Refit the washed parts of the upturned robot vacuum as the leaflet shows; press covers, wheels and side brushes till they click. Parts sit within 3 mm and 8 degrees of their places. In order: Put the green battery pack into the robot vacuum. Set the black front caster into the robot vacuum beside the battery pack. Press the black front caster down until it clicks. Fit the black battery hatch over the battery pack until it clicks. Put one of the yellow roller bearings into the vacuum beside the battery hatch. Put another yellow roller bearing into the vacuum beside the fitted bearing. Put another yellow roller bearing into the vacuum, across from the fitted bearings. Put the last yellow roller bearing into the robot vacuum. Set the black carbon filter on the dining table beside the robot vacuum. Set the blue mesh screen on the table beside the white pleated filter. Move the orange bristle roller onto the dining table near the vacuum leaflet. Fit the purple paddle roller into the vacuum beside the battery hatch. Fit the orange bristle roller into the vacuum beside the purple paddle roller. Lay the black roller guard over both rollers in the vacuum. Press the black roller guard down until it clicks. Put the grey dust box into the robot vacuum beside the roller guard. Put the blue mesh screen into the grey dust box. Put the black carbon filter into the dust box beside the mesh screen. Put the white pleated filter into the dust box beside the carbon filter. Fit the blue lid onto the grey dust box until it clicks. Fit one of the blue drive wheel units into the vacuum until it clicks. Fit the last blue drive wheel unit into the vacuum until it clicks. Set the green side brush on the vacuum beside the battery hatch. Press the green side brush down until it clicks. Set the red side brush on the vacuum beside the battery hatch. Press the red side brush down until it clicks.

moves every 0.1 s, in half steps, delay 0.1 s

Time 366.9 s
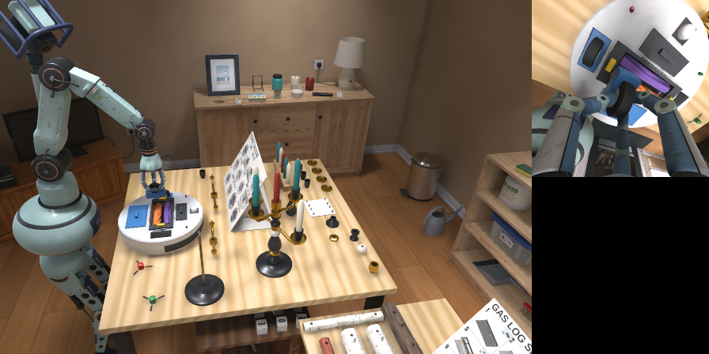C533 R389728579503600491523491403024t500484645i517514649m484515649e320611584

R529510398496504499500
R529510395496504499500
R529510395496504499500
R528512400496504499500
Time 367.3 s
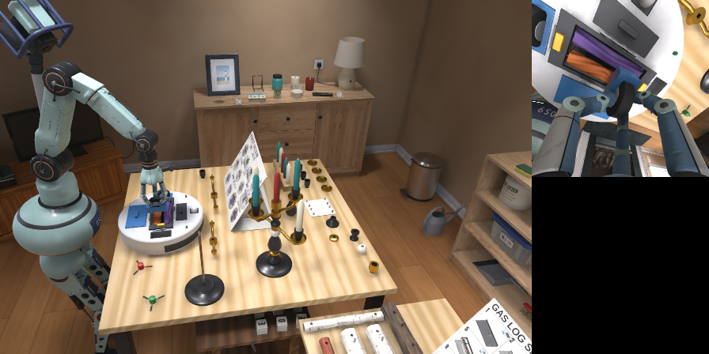C533 R395730557503599489520489403024t500484644i517514649m484515649e327613578

R529516405496504499500
R527522420496502499500
R526526441496502499500
R516526467
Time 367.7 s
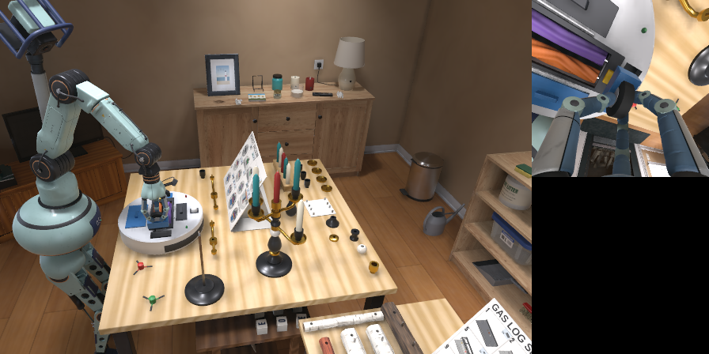C533 R401734539503599487518487403024t500484644i517514649m484515649e335618571

R507520488
R502512497
hold
hold
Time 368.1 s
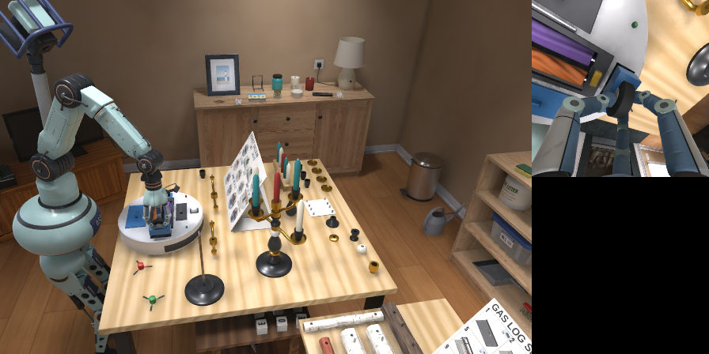C533 R402737538503599486518486403024t500484644i517514649m484515649e338620570

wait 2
R499506502496500499500
R499512504492500497500
R499512504494500498500
R499510502496500499500
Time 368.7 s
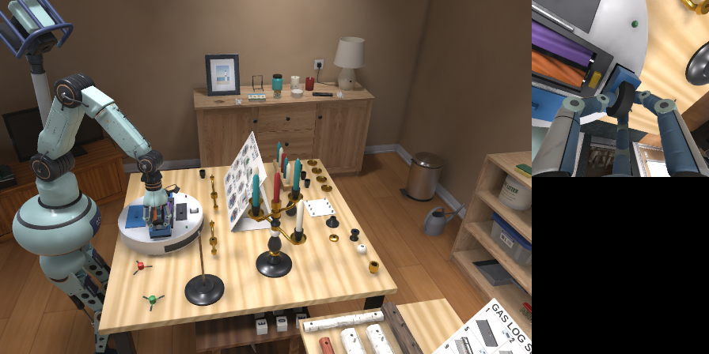C533 R402739538505598483518482403024t500484644i517514649m484515649e338620570

R500510500
R500510500
R500508500
R500506500
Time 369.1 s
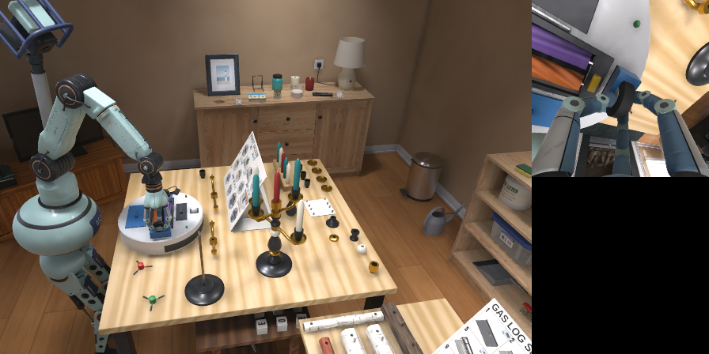C533 R402741538505598482518481403024t500484644i517514649m484515649e339621570

R500504500
hold
hold
hold
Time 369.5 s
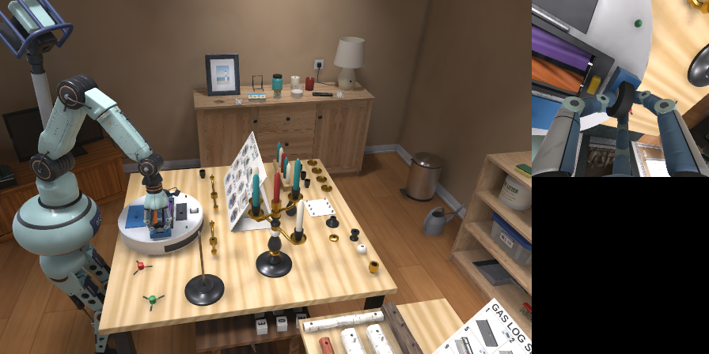C533 R402742538505598482517481403024t500484644i517515649m484515649e340621570

R500510500
R500520500
R500526500
R500526500
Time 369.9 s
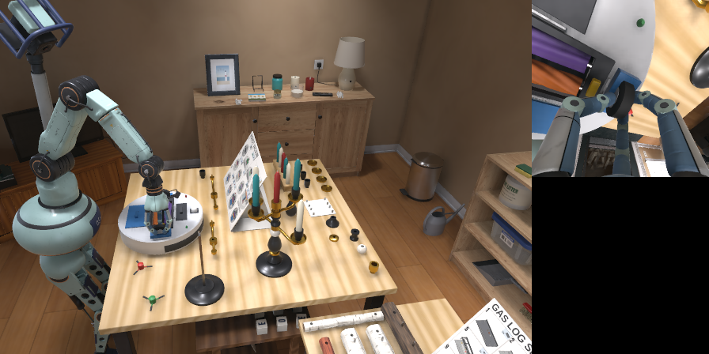C533 R402746538505598482517481403024t500484644i517515649m484515649e342622569

R500522500
R500518500
R500520500
R501522498t500496504
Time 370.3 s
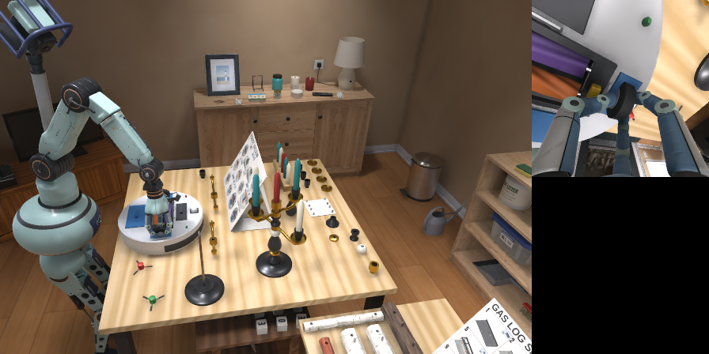C533 R402749539505598481517481403023t500486643i516516649m484516648e344624569

Rt500496505
Rt500498503
R501512498
R501502498
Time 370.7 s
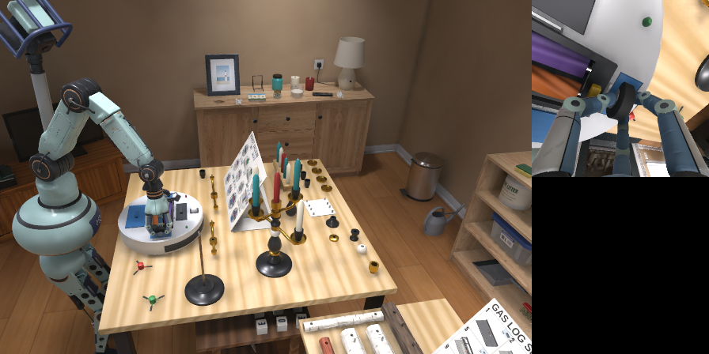C533 R402748538505598482518482403023t500484645i516515649m484515649e343623569

R501496498
R500492500
R499492502
Rt500502500
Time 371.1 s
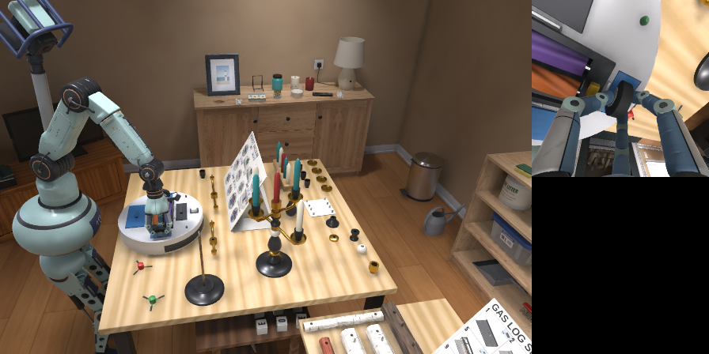C533 R402747538505598482518482403024t500481647i516513649m484513649e343623569

R500496503t500502501
Rt500501501m503493498
Rt500490499i506504500m494504500
Rt500492497i509505500m492505500
Rt500492497i508504499m493504499
Rt500490498i506503500m494503500
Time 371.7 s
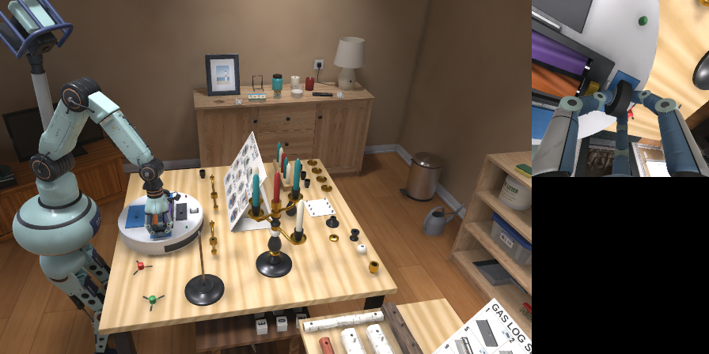C533 R402747538505598482517481403035t500477645i521516649m479516648e342623569

Rt500485500i500500501m499500500
Rt500481503i498499501m502499501
Rt500483506
Rt500490506i498499500
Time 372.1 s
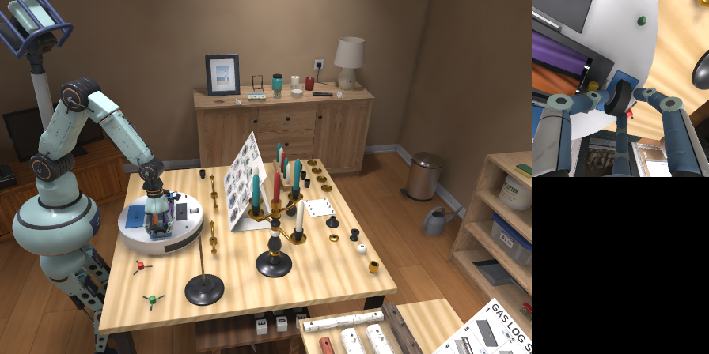C533 R402747537505598482517481403040t500472643i523516649m477517649e342623569

hold
hold
Ri499500500
hold
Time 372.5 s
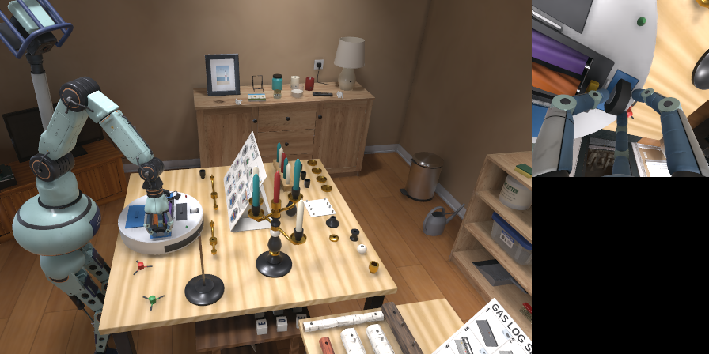C533 R402746538505598482518482403037t500473645i521516649m479516649e342623569

hold
R499484504t500499501i503498497m497498497
R498458499t500499502m497498498
R502434478500502500500
R504426450503502500500t500501500i501500500
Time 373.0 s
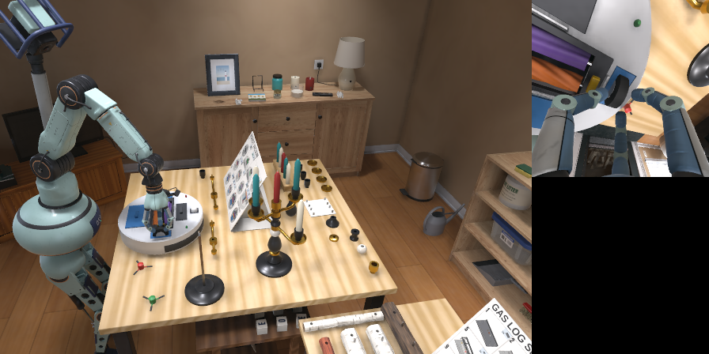C533 R402738536505598482517481403039t500472647i523514646m477514647e338620570

R506444421506502502500
R508470402506504502500
R511488392506504502500
R510496391506504502500
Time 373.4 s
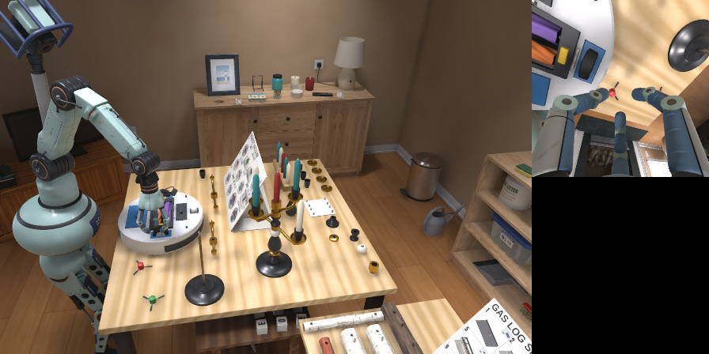C533 R404730517503599487515486402039t500472647i524514647m476514647e338622561

R508500389507504501500
R508502389507504501500
R508504389506504502500
R510510391506506502500
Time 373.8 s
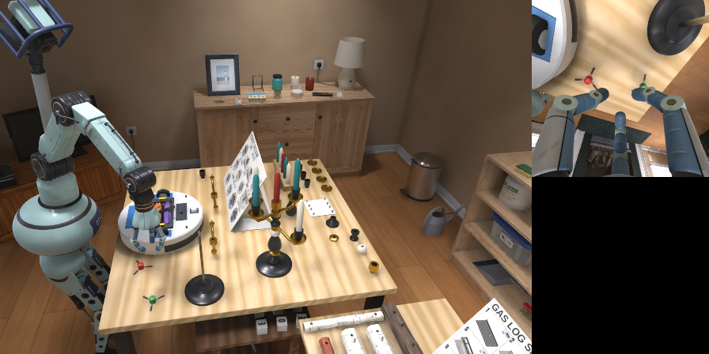C533 R405730492501600493512492401039t500472647i524514647m476514647e343631546

R509526395507506501500
R507544407506504499500
R504572437504504501500
R503592470503502500500
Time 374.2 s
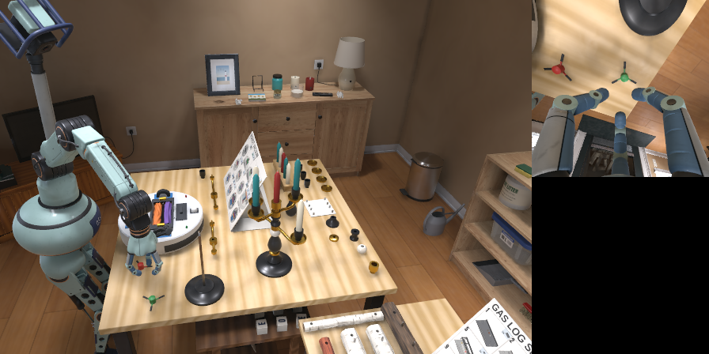C533 R407739473500600498508498400039t500472647i524514647m476514647e349647532

R502592491503502500500
R500576500
R500552500
R500530500
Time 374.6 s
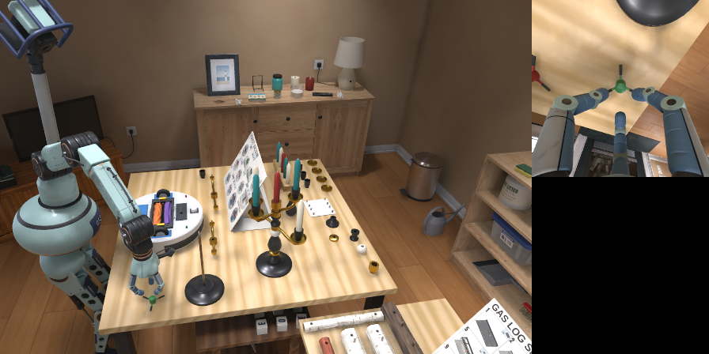C533 R407756472500600500507500400039t500472647i524514647m476514647e352655527

R499514502
R500504503
R502500501
hold
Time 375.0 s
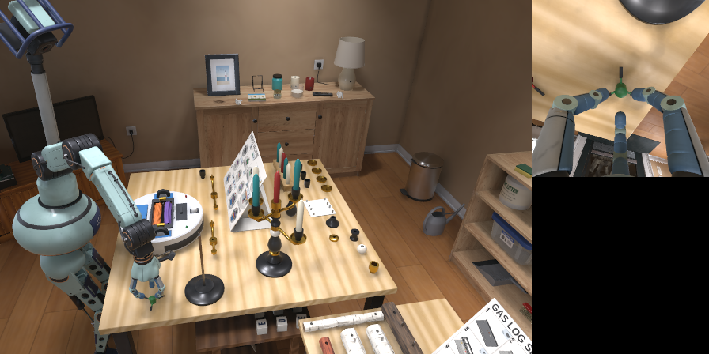C533 R407758472500600499508499400039t500472647i524514647m476514647e352656527

hold
R501518498503502500500
R501536498
R501540498
R501530498
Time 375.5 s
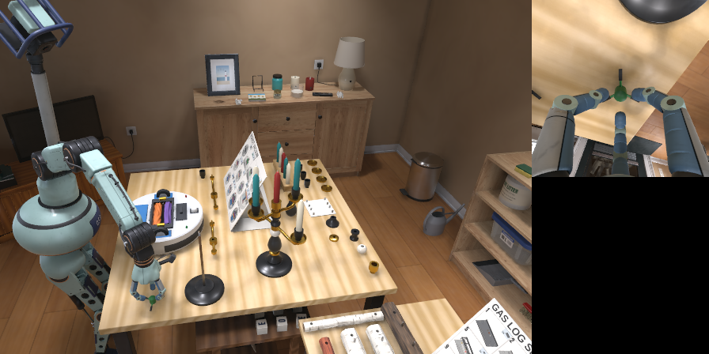C533 R407763472500600501507501400039t500472647i524514647m476514647e354660526

R500516500
hold
hold
hold
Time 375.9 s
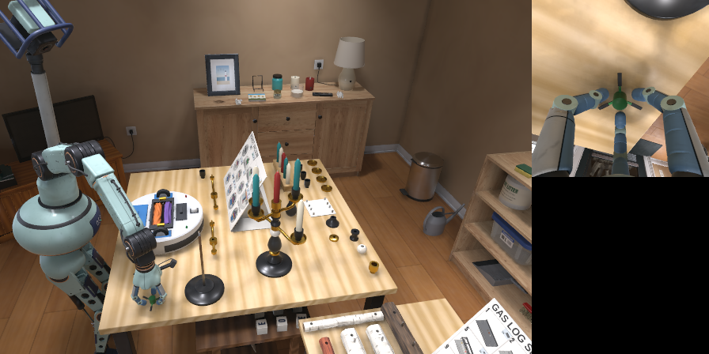C533 R408766472500600501507501400039t500472647i524514647m476514647e354661525

Rt500512500i492495501m508495501
hold
Ri491495500m509495500
Ri494497499m506497499
hold
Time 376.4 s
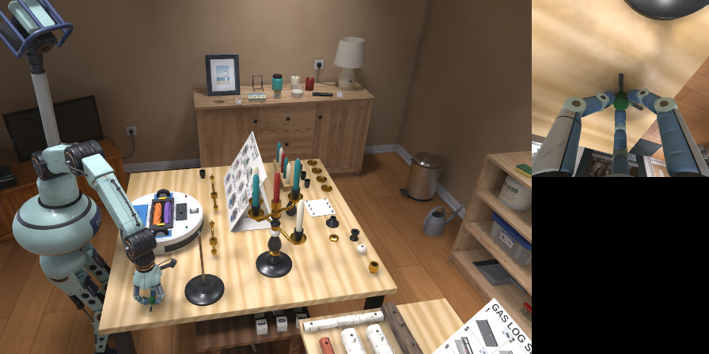C533 R408765472500600501507501400020t500484647i516509648m484509648e354661525

Rt500502499i495497497m506497497
Rt500503499i493496496m508496496
Rt500504498i491495495m510495495
Rt500505498i490494495m511495494
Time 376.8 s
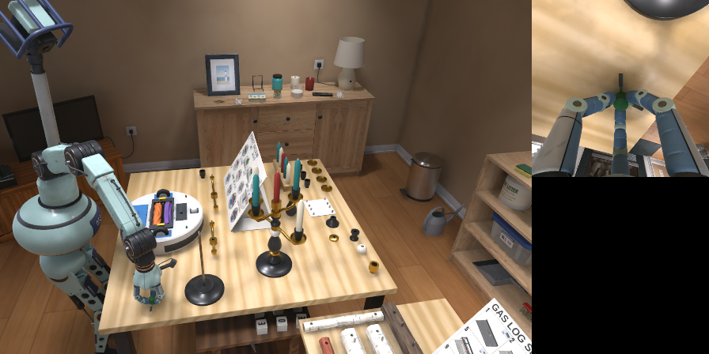C533 R408765472500600501507501400018t500484647i515508647m485508647e354661525

Ri489494495m513494494
Rt500506497i487494494m514494493
hold
R500496500
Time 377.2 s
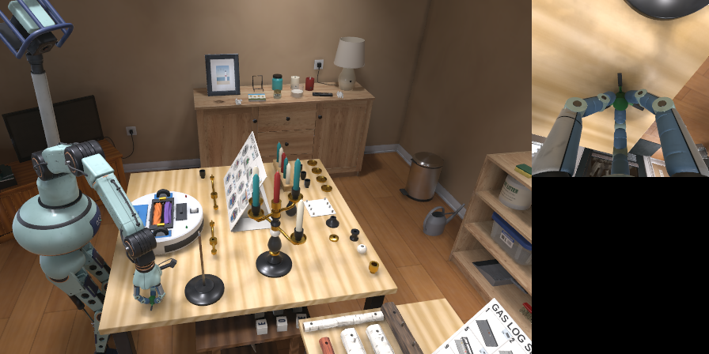C533 R408765472500600501507501400017t500484647i515507647m486508646e354661525

R500480500
R500458500500502500500
R501432506502506501500
R503412515502510501500
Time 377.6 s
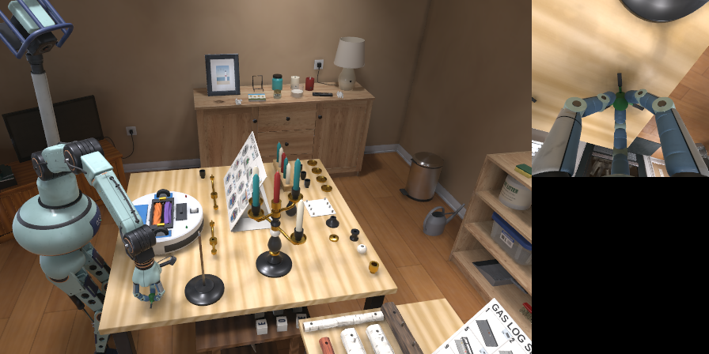C533 R408759472500600501506501400017t500484647i515507647m486508646e352656527

R511420544502512501500
R518440575503514500500
R521462593503516500500
R523476600503516500500
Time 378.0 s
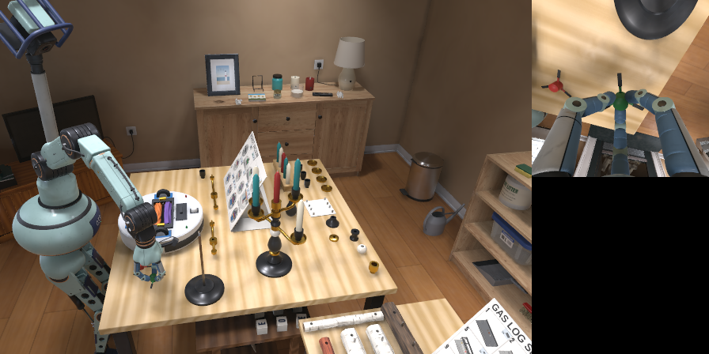C533 R410744484501600502496502400017t500484647i515507647m486508646e351644537

R525488604503518500500
R524492605503518500500
R524492603504518501500
R524492603504518501500
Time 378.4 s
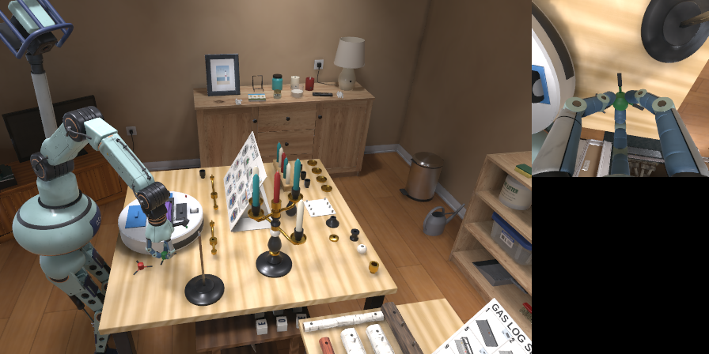C533 R415741506502600503483503402017t500484647i515507647m486508646e351637549

R524494603503516500500
R524494603503516500500
R524494603503514500500
R523496600503512500500
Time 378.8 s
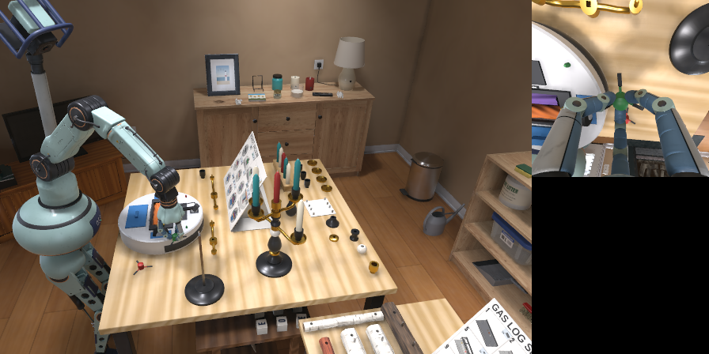C533 R421740529502600505470505405017t500484647i515507647m486508646e352633559

R519500586501510498500
R517502569501508498500
R511506544
R504508524
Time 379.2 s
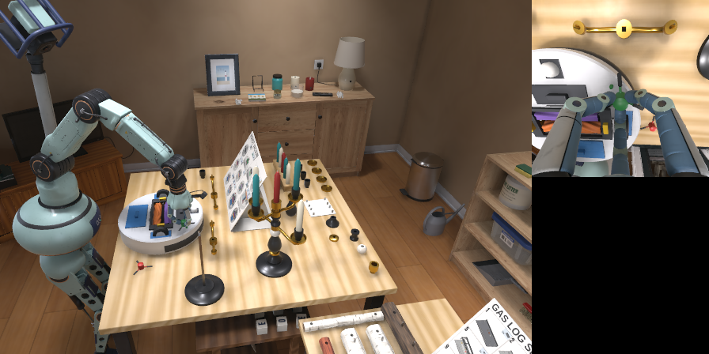C533 R425740547503600505464506407017t500484647i515507647m486508646e353632566

R503506510
R502502504
hold
hold
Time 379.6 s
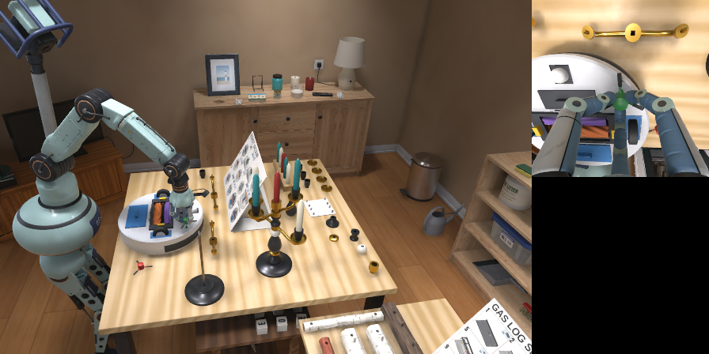C533 R425741549503600506464507407017t500484647i515507647m486508646e353632567

hold
R500506500497502500500
R499512502496502499500
R498514503496502499500
R499510502
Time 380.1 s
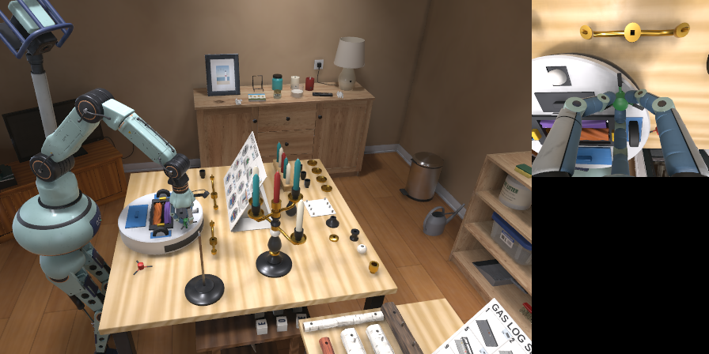C533 R425743549504600503463504407017t500484647i515507647m486508646e354632567

R500510500497500500500
R500512500
R500510500
R500508500
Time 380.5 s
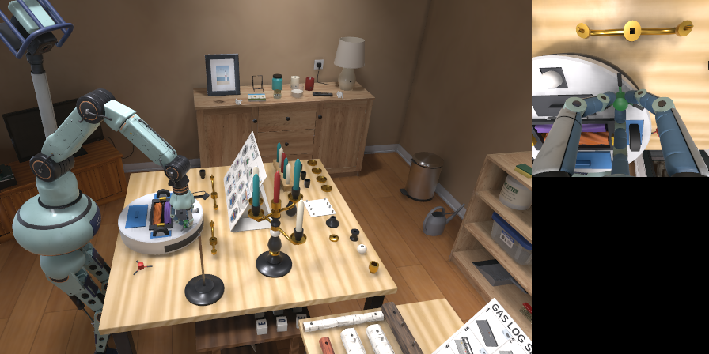C533 R425745549503600502463503407017t500484647i515507647m486508646e355633568

hold
hold
hold
R500504500
R500510500
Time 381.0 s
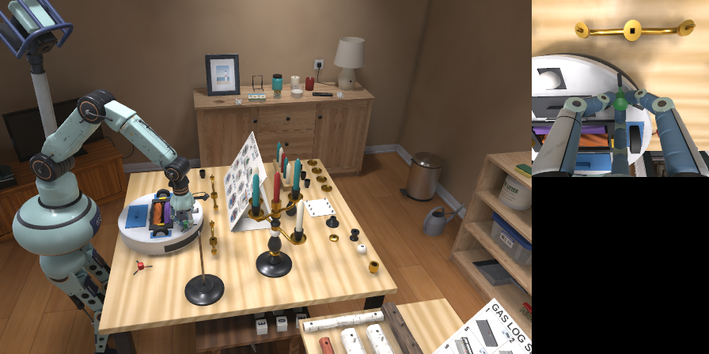C533 R425746549504600502463503407017t500484647i515507647m486508646e355633567

hold
hold
hold
Rt500501500i499500500m501500500
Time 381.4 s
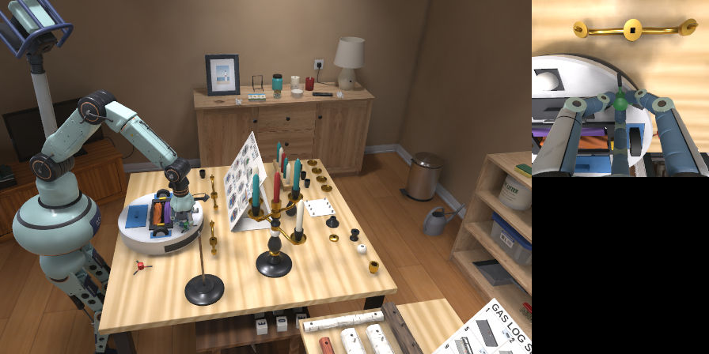C533 R425747549504600502463503407017t500484647i515507647m486508646e355634567

Rt500501500i499500500m500500501
Rt500498500i502501500m498501500
Rt500496499i503502499m497502499
Rt500492499i506504499m493504499
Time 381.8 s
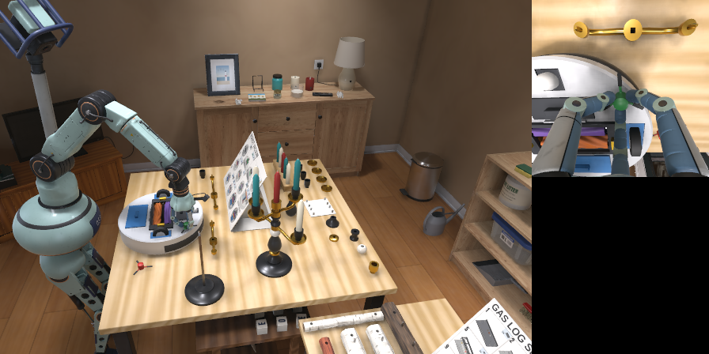C533 R425747549504600502463503407022t500482647i517509647m484509647e355634567

Rt500493500
Ri503503500m496502500
hold
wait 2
R500488497t500505500i496498500m504498500
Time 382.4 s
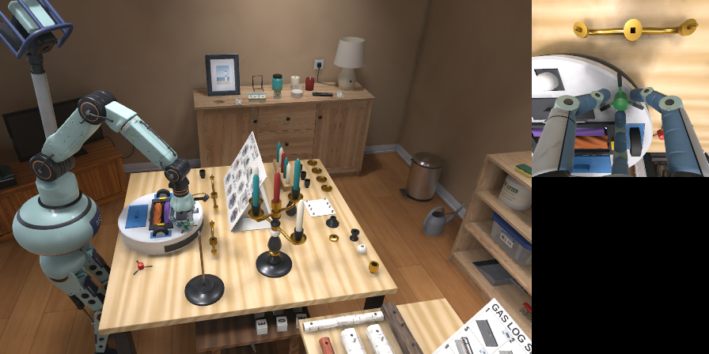C533 R425747549504600502463503407034t500475647i522512647m478512646e355634567

R500476497
R500474500t500505500i495498500m504498500
R500480500t500505500i495498500m504498500
R501488498t500505500i496497500m504498500
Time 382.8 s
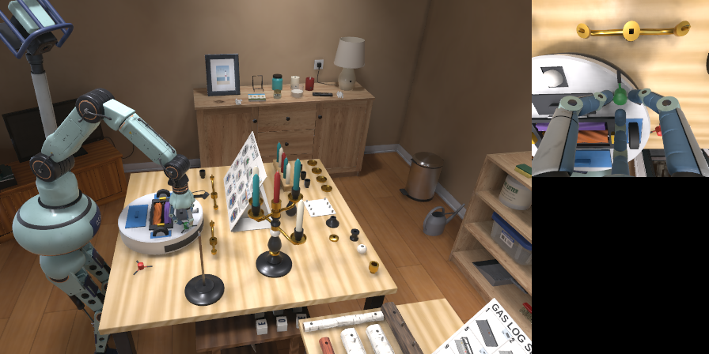C533 R425742549504600502463503407025t500480647i518510647m482510647e353632568

R501498498t500505500i496497500m504497500
R500508500t500505500i495497500m504497500
R500516500t500505500i495497500m504497500
R500520500t500505500i495497500m505498500
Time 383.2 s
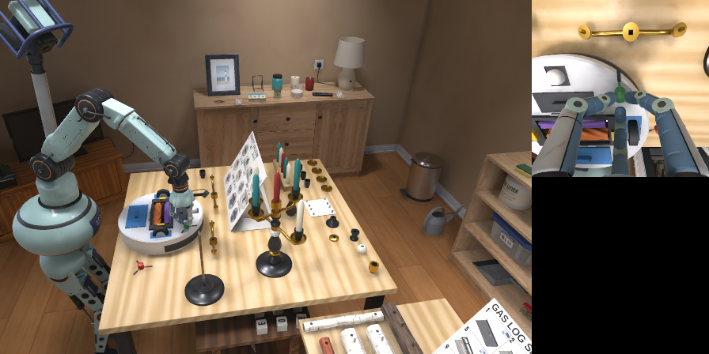C533 R425743549504600502463503407013t500486647i513507647m487507647e354632568

R500520500t500505500i495497500m505498500
R498520499t500505497i492496496m508496496
R498526499
hold
